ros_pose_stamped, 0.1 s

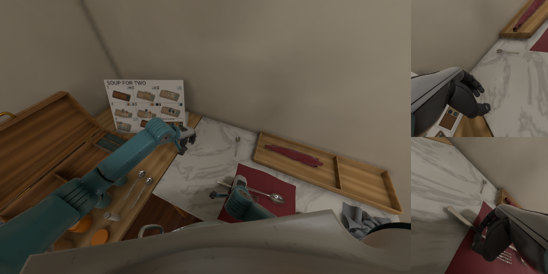R 279 -170 844, 0 0 -100, 82 -57 0, 0, tips 18 36 107, 19 54 108, 6 45 64. L 473 23 962, 0 0 -100, -77 64 0, 28, tips 15 -25 124, 21 -68 125, 4 -68 125. Base. Camera 104 -9 1494, 60 -8 -79, -13 -99 0
right_pose: {position: {x: 0.2792, y: -0.1699, z: 0.8436}, orientation: {x: 0.886, y: 0.463, z: 0.000, w: 0.001}}
right_gripper: {position: 0.0000}
right_thumb: {thumb_x: 0.0179, thumb_y: 0.0358, thumb_z: 0.1067}
right_index: {index_x: 0.0191, index_y: 0.0542, index_z: 0.1080}
right_middle: {middle_x: 0.0063, middle_y: 0.0445, middle_z: 0.0643}
left_pose: {position: {x: 0.4734, y: 0.0230, z: 0.9623}, orientation: {x: -0.423, y: 0.906, z: 0.001, w: 0.001}}
left_gripper: {position: 0.0278}
left_thumb: {thumb_x: 0.0153, thumb_y: -0.0253, thumb_z: 0.1241}
left_index: {index_x: 0.0211, index_y: -0.0679, index_z: 0.1251}
left_middle: {middle_x: 0.0044, middle_y: -0.0681, middle_z: 0.1252}
base: {forward: 0.0000, left: 0.0000, turn_left: 0.000}

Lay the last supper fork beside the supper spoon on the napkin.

right_pose: {position: {x: 0.2731, y: -0.1791, z: 0.8436}, orientation: {x: 0.885, y: 0.466, z: -0.001, w: 0.001}}
right_thumb: {thumb_x: 0.0185, thumb_y: 0.0395, thumb_z: 0.1053}
right_index: {index_x: 0.0197, index_y: 0.0504, index_z: 0.1059}
right_middle: {middle_x: 0.0062, middle_y: 0.0446, middle_z: 0.0643}
left_gripper: {position: 0.0276}
left_index: {index_x: 0.0214, index_y: -0.0674, index_z: 0.1250}
left_middle: {middle_x: 0.0044, middle_y: -0.0679, middle_z: 0.1252}
base: {forward: -0.0001, left: -0.0002, turn_left: 0.000}
